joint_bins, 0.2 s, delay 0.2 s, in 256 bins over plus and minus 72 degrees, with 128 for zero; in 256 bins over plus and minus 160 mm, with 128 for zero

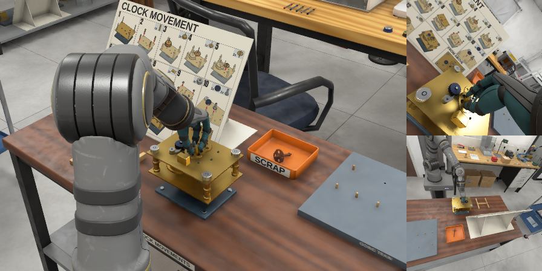R joints -37 9 0 116 -50 30 75, 457 220 125, 7 0 -100, 100 0 7, 8, tips 13 28 105, 21 48 106, 5 48 106. Torso joints 531. Base. Camera -143 -296 702, 63 52 -57, 63 -78 -1

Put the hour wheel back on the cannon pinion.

128 120 129 130 134 133 121 52 128 125 128 128 131 128 128 131 128 128 128 128 128
